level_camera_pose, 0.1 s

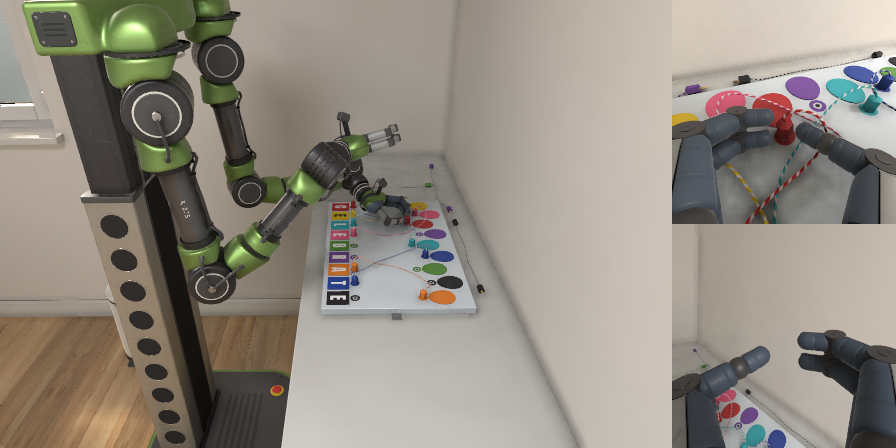R 120 383 1106, 84 -13 53, 47 -32 -82, 25, tips 0 -22 129, 12 21 130, -12 21 131. L 201 728 1303, 87 35 -34, -39 9 -92, 20, tips 0 19 129, 12 -18 130, -12 -18 130. Base. Camera 1629, -1 50 87, 100 3 0
R530596526584487553547468418025t500500500i500500500m500500500 L550682576587535466461509408020t500500500i500500500m500500500 B500500500

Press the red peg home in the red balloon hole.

L550676572583546468461508408025t500502501i500497500m500498500
